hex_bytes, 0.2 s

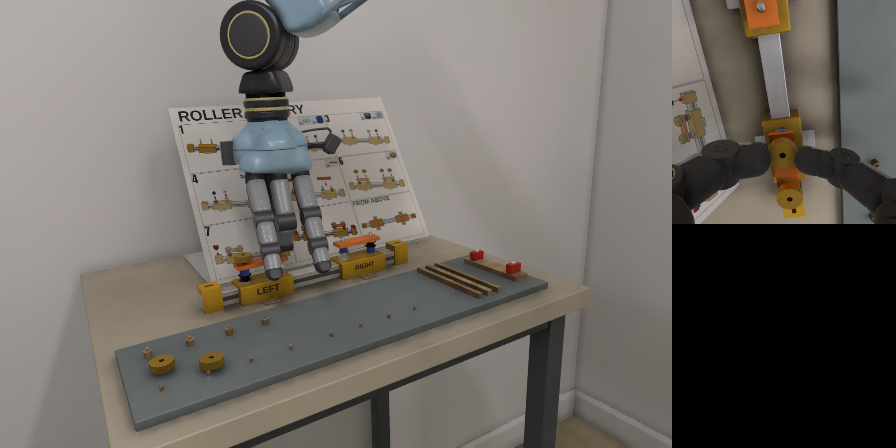R -93 202 658, 0 100 -1, 33 -1 -94, 17, tips 0 -22 158, 30 116 165, 0 18 160, -30 118 163. Camera 272, -1 26 97, 100 5 0

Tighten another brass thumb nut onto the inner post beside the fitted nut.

7F980A801811812C3DFCC8008008008007DC81A8008008008007C1833
